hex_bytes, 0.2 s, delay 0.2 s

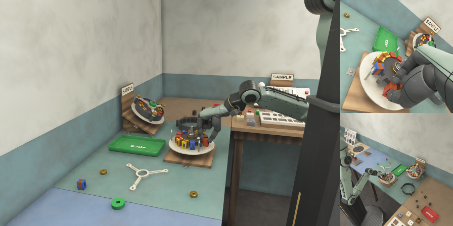R 149 414 909, -12 99 8, -83 -15 54, 8, tips 20 35 149, 22 71 150, 8 54 76, -13 52 67. Base. Camera 512, 0 32 95, 100 0 0

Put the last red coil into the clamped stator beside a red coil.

8028277FF8858017FCFFF800800800800800800800800800800800800800800800
